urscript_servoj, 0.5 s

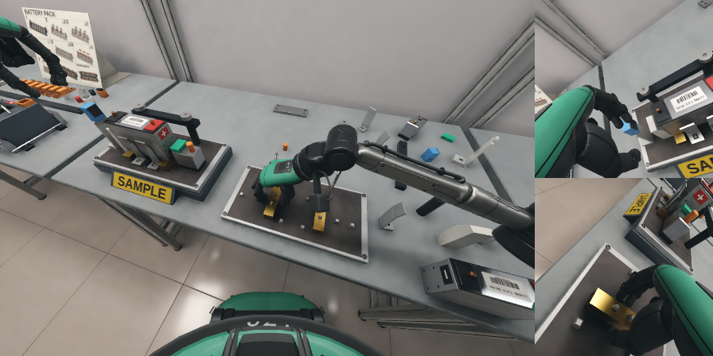R joints 58 47 -64 126 69 -63 -4, 373 -15 40, 0 1 -100, 28 96 1, 36, tips 15 21 125, 24 72 125, 6 73 125, -10 41 63, -22 39 56. L joints 72 82 -35 97 88 -83 3, 494 437 274, 0 0 -100, -98 17 0, 36, tips 15 -21 124, 24 -72 125, 7 -72 126, -10 -40 66, -22 -39 59. Torso joints 241. Base. Head 0 45. Camera 136 0 436, 61 0 -79, 0 -100 0
servoj([1.0170, 0.8264, -1.1145, 2.2007, 1.2039, -1.1080, -0.0674]) # right
rq_move(159) # right
set_thumb([0.015, 0.021, 0.125]) # right
set_index([0.024, 0.072, 0.125]) # right
set_middle([0.006, 0.073, 0.125]) # right
set_ring([-0.010, 0.041, 0.063]) # right
set_little([-0.022, 0.039, 0.056]) # right
servoj([1.2599, 1.4229, -0.6154, 1.6926, 1.5279, -1.4548, 0.0550]) # left
rq_move(158) # left
set_thumb([0.015, -0.021, 0.124]) # left
set_index([0.024, -0.072, 0.125]) # left
set_middle([0.007, -0.072, 0.126]) # left
set_ring([-0.010, -0.040, 0.066]) # left
set_little([-0.022, -0.039, 0.059]) # left
set_torso([0.241])
set_base([0.000, 0.000, 0.0000])
set_head([0.0012, 0.7804])

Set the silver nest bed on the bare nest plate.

servoj([1.0810, 0.8164, -1.0627, 2.2281, 1.2746, -1.1816, -0.0297]) # right
rq_move(158) # right
set_thumb([0.015, 0.020, 0.125]) # right
set_index([0.024, 0.073, 0.125]) # right
set_ring([-0.010, 0.041, 0.065]) # right
set_little([-0.021, 0.039, 0.059]) # right
set_thumb([0.016, -0.021, 0.124]) # left
set_middle([0.007, -0.073, 0.126]) # left
set_little([-0.021, -0.039, 0.059]) # left
